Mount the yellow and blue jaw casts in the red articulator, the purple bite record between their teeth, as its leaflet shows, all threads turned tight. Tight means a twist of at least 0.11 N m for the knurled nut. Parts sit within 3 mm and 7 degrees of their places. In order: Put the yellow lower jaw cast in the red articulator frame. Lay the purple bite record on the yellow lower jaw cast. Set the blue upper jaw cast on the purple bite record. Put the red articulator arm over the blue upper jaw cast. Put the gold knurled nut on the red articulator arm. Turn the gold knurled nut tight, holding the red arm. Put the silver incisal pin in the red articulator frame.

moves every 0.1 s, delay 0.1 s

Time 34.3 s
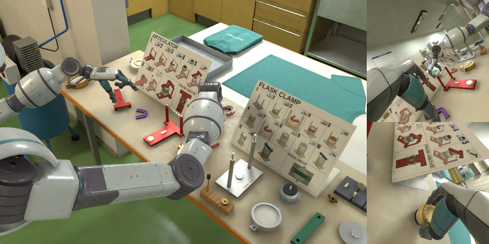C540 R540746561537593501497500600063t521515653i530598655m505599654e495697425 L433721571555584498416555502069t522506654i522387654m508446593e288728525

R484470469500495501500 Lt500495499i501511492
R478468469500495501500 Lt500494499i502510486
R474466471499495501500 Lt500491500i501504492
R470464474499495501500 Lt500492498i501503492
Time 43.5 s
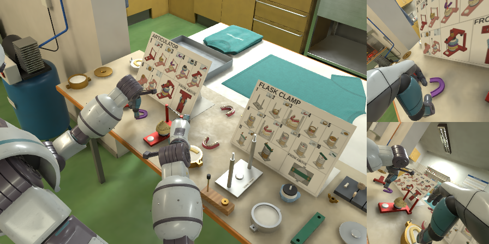C540 R497720493511584553516446583094t521501653i530615655m506615655e488716331 L443749571501600500525500403015t524466633i526417635m508446593e361750496

hold
hold
L501502501
L503505502
L505509503
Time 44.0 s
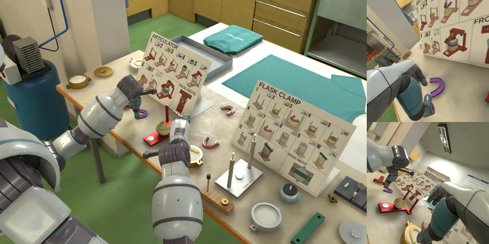C540 R497720493511584553516446583094t521501653i530615655m506615655e488716331 L444749571500600500525500403015t524466633i526417635m508446593e361750496

L507513504
L507514504500499501500
L505513503
L503509502500500500500
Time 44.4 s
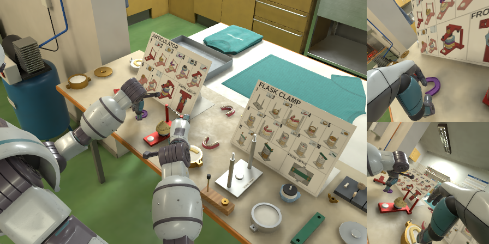C540 R497720493511584553516446583094t521501653i530615655m506615655e488716331 L446754572499600500525500403015t524466633i526417635m508446593e362750496

L501506501
L500502500
hold
hold
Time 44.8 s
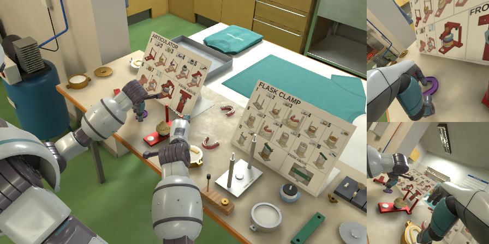C540 R497720493511584553516446583094t521501653i530615655m506615655e488716331 L447756573499600500525500403015t524466633i526417635m508446593e362750495

hold
L500501500
L500503500
L500505500
L500505500
L500505500
